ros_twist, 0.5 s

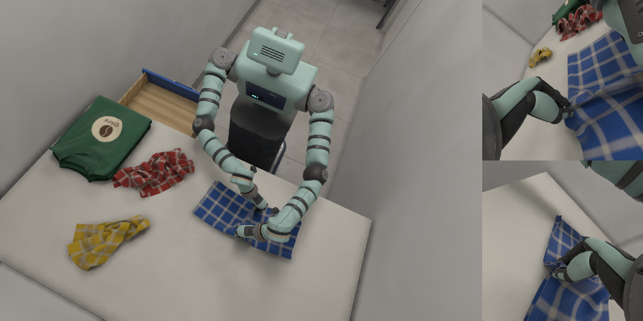R 573 175 848, 0 0 -100, 27 96 0, 0, tips 12 29 105, 18 43 106, 3 42 106. L 706 166 878, 0 0 -100, -38 92 0, 0, tips 14 -29 105, 18 -41 105, 3 -39 105. Base. Camera 935 153 1898, -44 -11 -89, -42 90 10

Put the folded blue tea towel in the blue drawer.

right_twist: {linear: {x: -0.012, y: -0.005, z: 0.073}, angular: {x: 0.00, y: 0.00, z: 0.00}}
right_gripper: {position: 0.000}
right_thumb: {thumb_x: 0.000, thumb_y: 0.000, thumb_z: 0.000}
right_index: {index_x: 0.000, index_y: 0.000, index_z: 0.000}
right_middle: {middle_x: 0.000, middle_y: 0.000, middle_z: 0.000}
left_twist: {linear: {x: -0.011, y: 0.001, z: 0.047}, angular: {x: 0.00, y: 0.00, z: 0.00}}
left_gripper: {position: 0.000}
left_thumb: {thumb_x: 0.000, thumb_y: 0.000, thumb_z: 0.000}
left_index: {index_x: 0.000, index_y: 0.000, index_z: 0.000}
left_middle: {middle_x: 0.000, middle_y: 0.000, middle_z: 0.000}
cmd_vel: {linear: {x: 0.000, y: 0.000}, angular: {z: 0.000}}
